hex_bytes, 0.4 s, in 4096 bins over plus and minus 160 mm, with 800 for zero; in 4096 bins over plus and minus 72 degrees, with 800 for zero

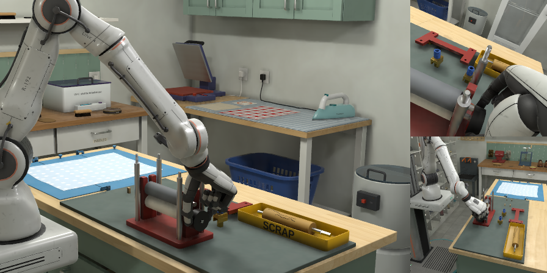R -9 568 1608, -22 96 17, 74 5 67, 30, tips 20 33 176, 21 103 178, 9 64 89, -15 61 79, -31 60 72. Base. Camera 660, 0 21 98, 100 -1 0

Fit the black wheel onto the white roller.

82980480A800800800E3D800800800800800800800800800800800800800800800800800800
